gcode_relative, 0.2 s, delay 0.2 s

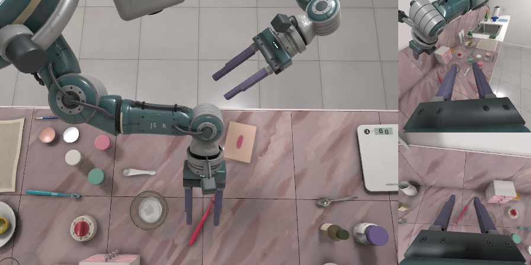R 531 -247 340, 51 -54 -67, -72 -69 0, 46. L 366 -23 410, -24 -89 -39, -97 26 0, 38. Camera 513 -226 1012, -18 15 -97, 70 72 -2

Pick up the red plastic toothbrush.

T1 G91 G1 X0.1 Y0.0 Z-6.9
T2 G91 G1 X-0.1 Y-0.1 Z-7.0
